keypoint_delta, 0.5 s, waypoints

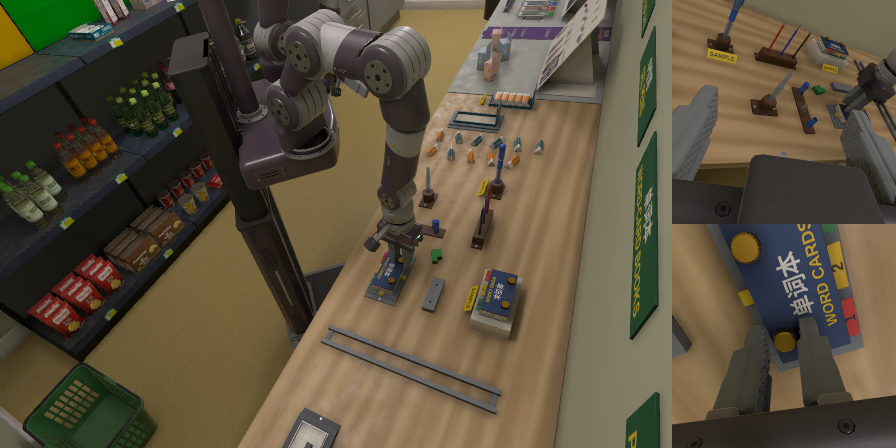R 30 771 616, -1 100 0, -80 -1 61, 24. L 22 555 1073, 59 29 -75, -68 -33 -66, 94. Base. Camera 813, -12 71 70, 98 17 0

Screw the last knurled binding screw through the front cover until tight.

R500500500503499547495500453 L500500500 B500500500
